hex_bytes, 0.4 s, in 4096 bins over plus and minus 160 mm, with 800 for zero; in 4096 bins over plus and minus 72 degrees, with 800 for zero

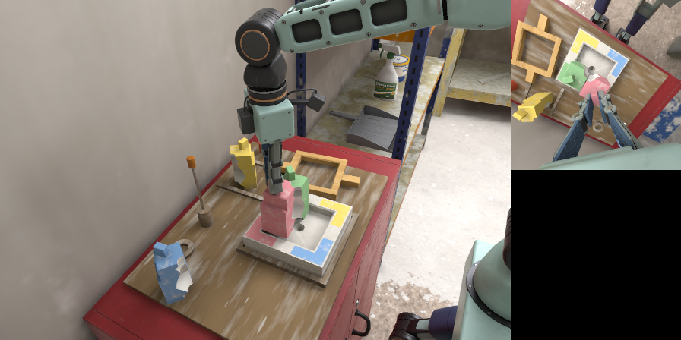R -7 475 540, 0 100 -1, 27 0 -96, 13. Base. Camera 669, -6 64 77, 100 9 0

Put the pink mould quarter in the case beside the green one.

8087F9907800800800FFF800800800
